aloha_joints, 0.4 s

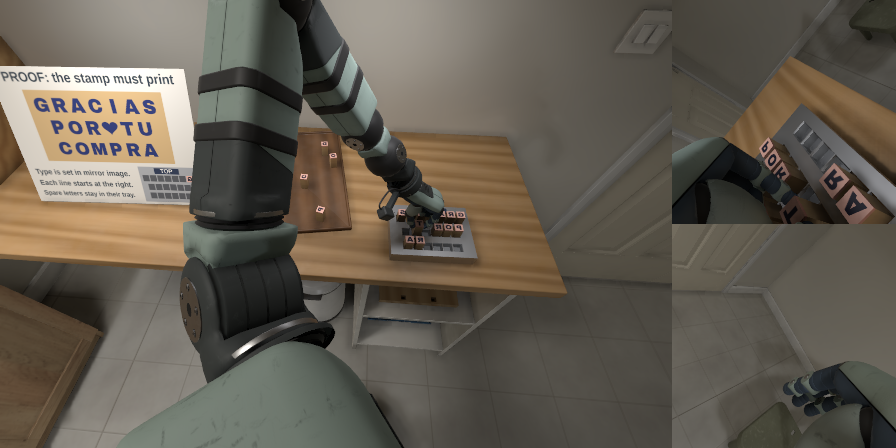R joints 170 65 38 136 82 1 -10, 398 -339 203, 0 0 -100, 94 -35 0, 81, tips 13 -10 103, 18 89 104, 3 90 105, -11 90 102. L joints 150 35 -14 123 -13 -2 -66, 440 283 58, -1 -1 -100, -83 56 0, 6, tips 12 -26 104, 13 -50 105, 5 -38 53, -8 -35 47. Torso joints 718. Base. Head 58 54. Camera 92 62 582, 31 49 -81, 85 -53 0
[2.621, 0.613, -0.243, 2.152, -0.221, -0.031, -1.152, 0.07, 0.012, -0.026, 0.104, 0.013, -0.050, 0.105, 0.005, -0.038, 0.053, -0.008, -0.035, 0.047, 2.960, 1.142, 0.666, 2.374, 1.426, 0.020, -0.182, 1.00, 0.013, -0.010, 0.103, 0.018, 0.089, 0.104, 0.003, 0.090, 0.105, -0.011, 0.090, 0.102, 0.718, 0.000, 0.000, 0.000, 1.013, 0.949]

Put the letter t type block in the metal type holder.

[2.587, 0.621, -0.233, 2.144, -0.228, -0.011, -1.164, 0.00, 0.014, -0.039, 0.099, 0.015, -0.038, 0.100, 0.005, -0.038, 0.053, -0.008, -0.035, 0.047, 2.960, 1.142, 0.666, 2.374, 1.426, 0.020, -0.183, 1.00, 0.013, -0.010, 0.103, 0.018, 0.089, 0.104, 0.003, 0.090, 0.105, -0.011, 0.090, 0.102, 0.718, 0.000, 0.000, 0.000, 1.011, 0.949]
